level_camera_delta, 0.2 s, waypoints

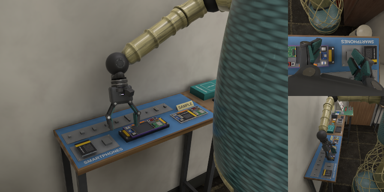R -63 563 854, 12 92 -37, -96 1 -30, 88. Camera 636, 1 46 89, 100 -2 0

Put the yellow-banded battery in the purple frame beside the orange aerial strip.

R482499490496518500500
